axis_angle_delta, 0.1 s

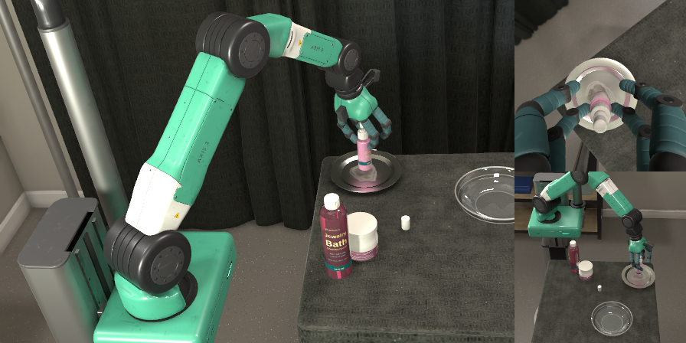R 414 506 104, 18 25 -95, 82 -58 0, 50, tips 18 -33 146, 18 33 146, -18 21 148, -18 -21 148. Camera 521 -832 1001, -22 78 -58, 97 17 -15

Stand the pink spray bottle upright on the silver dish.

position: 0.0 0.1 -0.5; rotation: 0.96 -0.18 0.21 0.1; gripper: 5.0; thumb: 0.0 0.0 0.0; index: 0.0 0.0 0.0; middle: 0.0 -1.2 -0.3; ring: 0.0 1.2 -0.3
